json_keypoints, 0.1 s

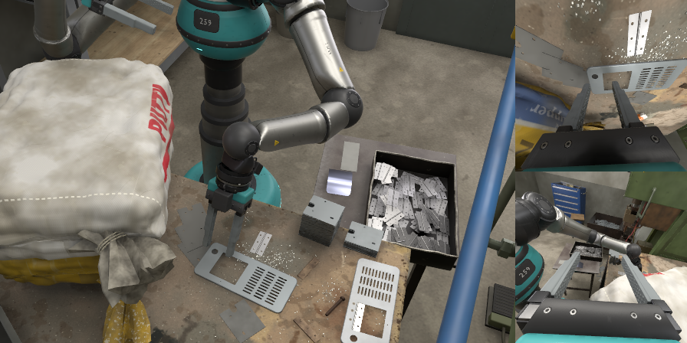R 280 1 369, -11 94 -31, 99 14 7, 80. L 508 223 38, 40 -5 -92, 10 100 -1, 42. Camera 1037 506 859, -65 -25 -71, -38 93 2
{"right": {"points": [292.8, -112.5, 406.7, 230.2, -6.1, 365.9, 329.0, 7.7, 372.9]}, "left": {"points": [460.1, 229.1, 148.0, 510.8, 253.7, 37.7, 504.8, 192.4, 38.5]}}

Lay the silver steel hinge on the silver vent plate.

{"right": {"points": [292.5, -112.1, 406.8, 229.9, -5.7, 366.0, 328.7, 8.1, 373.0]}, "left": {"points": [429.6, 261.4, 155.6, 475.7, 288.2, 43.8, 472.5, 226.7, 44.6]}}
